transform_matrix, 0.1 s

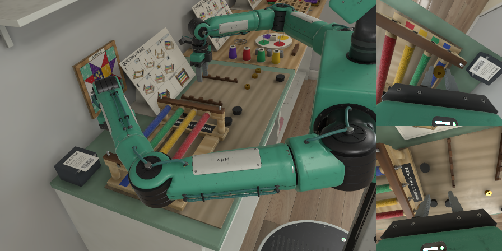R 604 -321 1013, 0 0 -100, -8 -100 0, 46. L 720 144 1007, -1 -1 -100, 97 23 -1, 29. Base. Camera 159 780 1677, 35 -71 -61, -92 -37 -10
right matrix: 0.997 -0.081 0.004 0.604 -0.081 -0.997 0.001 -0.321 0.004 -0.001 -1.000 1.013; gripper: 0.046
left matrix: -0.232 0.973 -0.007 0.720 0.973 0.232 -0.007 0.144 -0.005 -0.008 -1.000 1.007; gripper: 0.029
base: 0.000 0.000 0.000

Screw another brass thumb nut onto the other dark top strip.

right matrix: 0.997 -0.081 0.004 0.604 -0.081 -0.997 0.003 -0.321 0.003 -0.003 -1.000 1.014
left matrix: -0.470 0.883 0.002 0.758 0.883 0.470 -0.004 0.174 -0.004 0.000 -1.000 1.009; gripper: 0.019
